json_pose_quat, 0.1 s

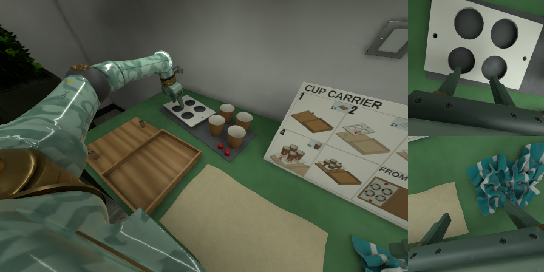R 380 -283 176, 0 0 -100, 0 -100 0, 110. L 613 516 89, 20 -5 -98, -21 -98 1, 60. Base. Head 34 46. Camera 171 46 485, 57 39 -72, 56 -83 0
{"right": {"position": [0.380, -0.283, 0.176], "rotation": [0.000, 1.000, 0.000, -0.001], "gripper": 0.110}, "left": {"position": [0.613, 0.516, 0.089], "rotation": [0.014, 0.989, -0.105, 0.104], "gripper": 0.060}, "base": [0.000, 0.000, 0.000], "head": [0.600, 0.801]}

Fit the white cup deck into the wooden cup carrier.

{"left": {"position": [0.614, 0.515, 0.083]}}
